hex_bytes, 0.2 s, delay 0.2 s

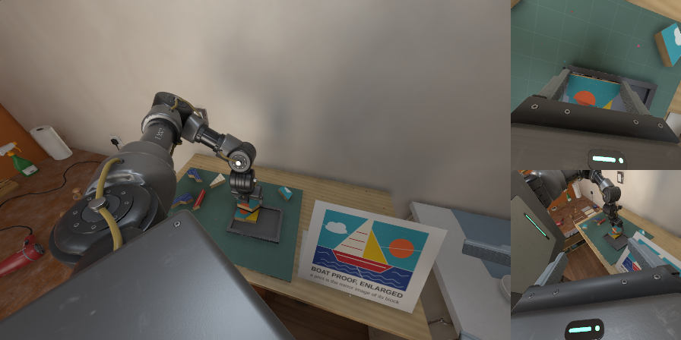R 240 232 61, -69 41 60, 66 0 75, 110. L -25 623 504, 8 93 35, 97 0 -23, 90. Base. Camera 1630, 0 67 74, 100 0 0

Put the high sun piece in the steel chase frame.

8008008008008008000007DD80883A80581B803456800800800
